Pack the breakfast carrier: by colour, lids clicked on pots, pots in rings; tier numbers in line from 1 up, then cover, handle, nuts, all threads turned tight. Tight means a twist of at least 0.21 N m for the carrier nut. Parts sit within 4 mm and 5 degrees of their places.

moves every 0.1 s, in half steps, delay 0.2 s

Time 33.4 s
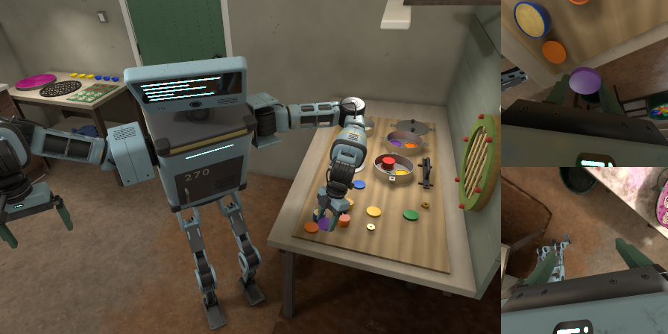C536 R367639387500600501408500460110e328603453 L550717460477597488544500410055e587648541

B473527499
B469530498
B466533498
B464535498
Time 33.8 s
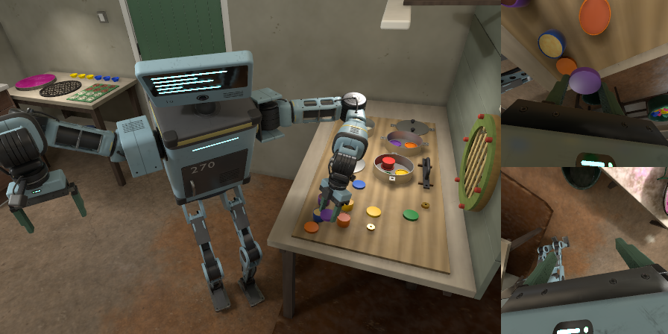C536 R372639402500600500408500460110e333603468 L555717474477597488544500410055e593648555

B463535499
B464535498
B466534498
B468531498
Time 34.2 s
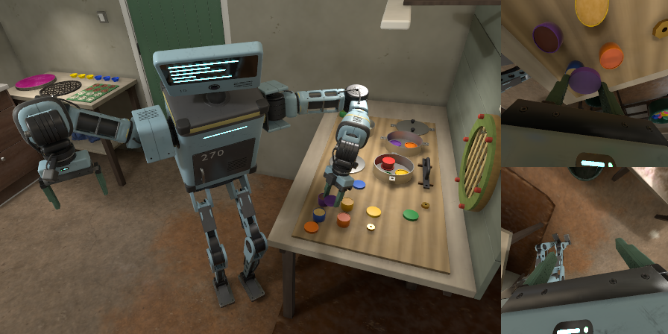C536 R379638423500600500408500461110e340603490 L563717495477597488544500410055e601648575

B471527499
B476523499
B481518499
B487513500
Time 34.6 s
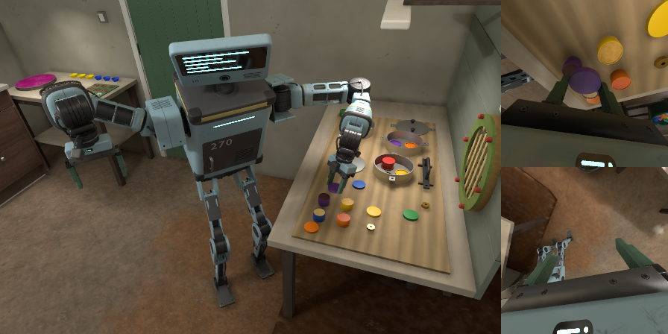C536 R385638442500600500408500461110e347603507 L569717512477597488543500410055e607648591

B493507500
hold
hold
hold
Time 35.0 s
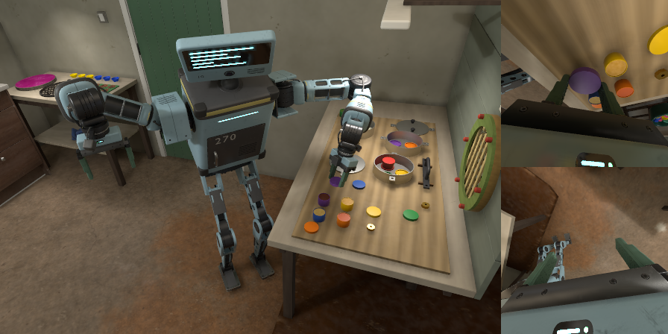C536 R388638448500600500408500462110e348603512 L572717518477597488543500410055e609648596

hold
hold
hold
hold
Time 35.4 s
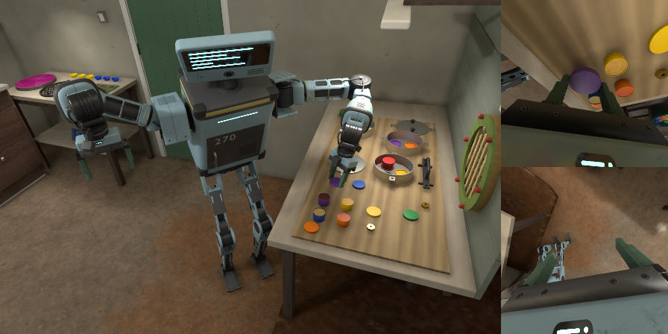C536 R387638447500600500408500462110e348603512 L571717518477597489543500410055e609648596

hold
hold
hold
hold
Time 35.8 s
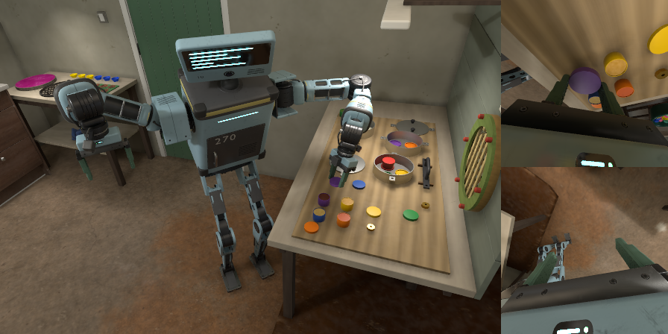C536 R388638448500600500408500462110e348603512 L571717518477597489543500410055e609648596

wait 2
L493504496
L481510492
L465518484
L451526478500498500500
L451538478
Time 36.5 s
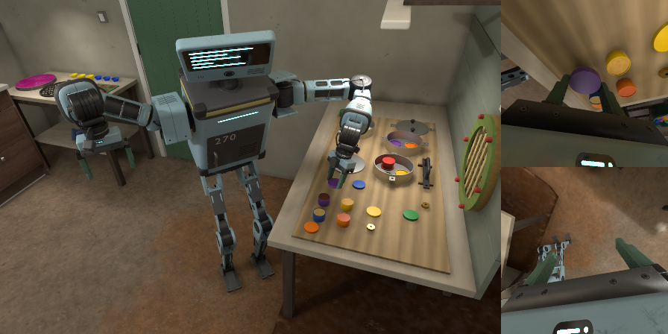C536 R388638448500600500408500462110e348603512 L567719516477597489543500410055e609649592

L458546480
L474544488
L491538496
L500532500
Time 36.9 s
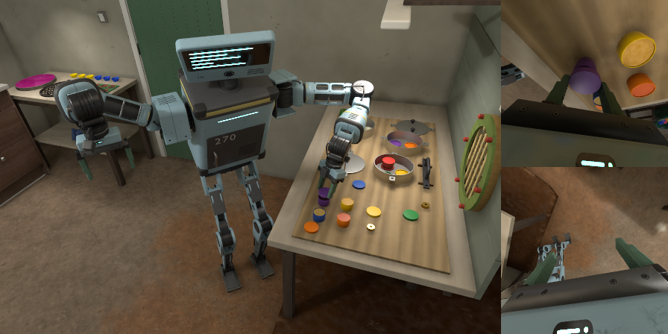C536 R387639447500600500408500462110e348603512 L558728512477597489544500410055e608652582

L500530500
L500526500e497506490
L500532500e500502492
L500534500e497510490
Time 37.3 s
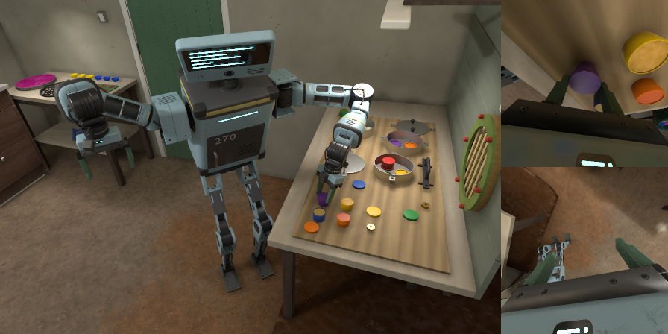C536 R387638448500600500408500462110e348603512 L558732512476596488544500410055e608653581

L502522501e499508496
L502506501500500500500
L502494501
L502468501
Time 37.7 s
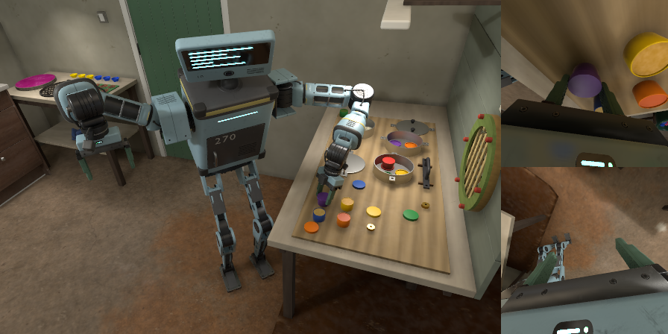C536 R387639448500600500408500462110e348603512 L558734512476596488544500410055e608654581

L502444499
L512444507
L526454514
L540460520
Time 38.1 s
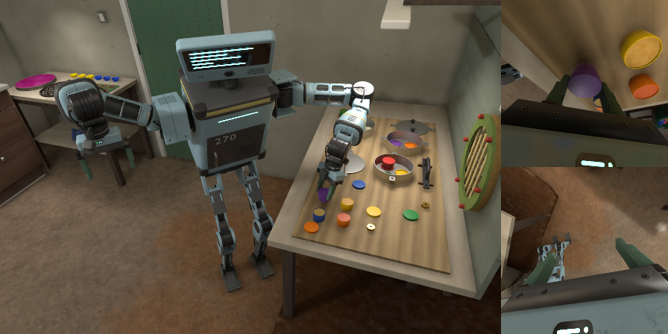C536 R387638448500600500408500462110e348603512 L560725512477596488544500410055e608651584

L548464525
L539474521
L524484512
hold
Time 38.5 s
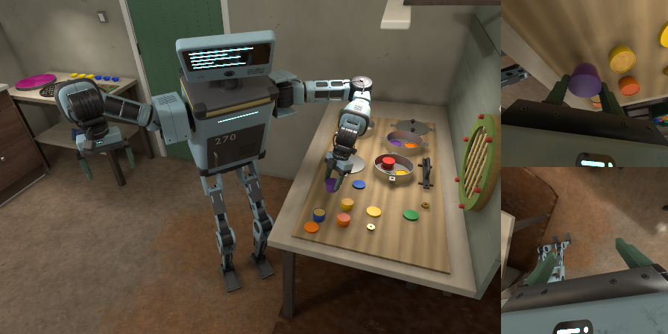C536 R388638448500600500408500462110e348603512 L568718517476596488544500410055e609649594

hold
L500500500
hold
hold
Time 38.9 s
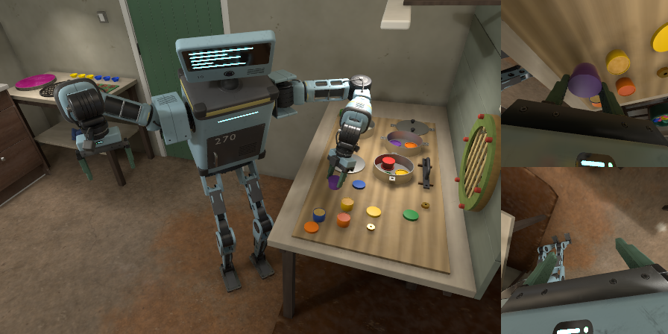C536 R388638448500600500408500462110e348603512 L570717517476596488544500410055e609649595

hold
L512500505500496500500
L526500512500490500500
L547500521500480500500
L568500530500472500500
L584500536500468500500
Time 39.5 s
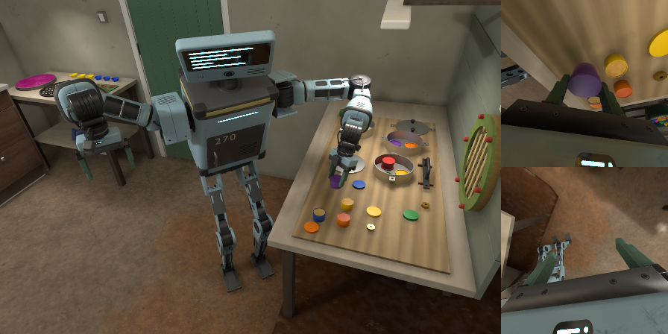C536 R387638447500600500408500462110e348603512 L573717519477596487549500413055e609649600

L591498538500464500500
L591498540500462500500
L590500543500462500500
L588500545502462499500
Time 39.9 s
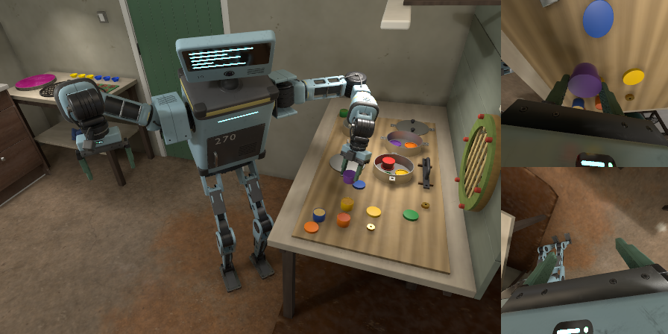C536 R388638448500600500408500462110e348603512 L592717527481596481570500428055e606650615

L589498547500462500500
L586498552500464500500
Re500500500 L583498557500464500500e481510544
L580498560500462500500
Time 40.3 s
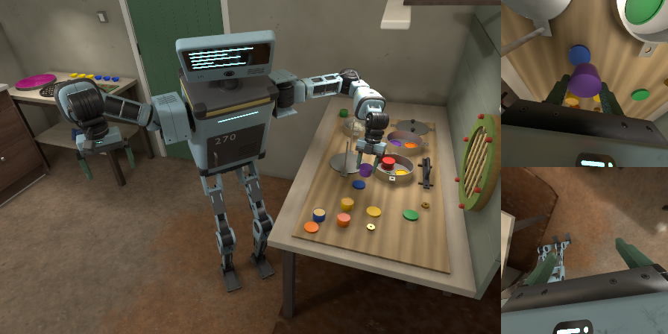C536 R388638448500600500408500462110e348603512 L612717537487596477587500451055e603650625

L576500563500462500500
L573500568502462499500
L572498570502462499500
L571498573499464498500
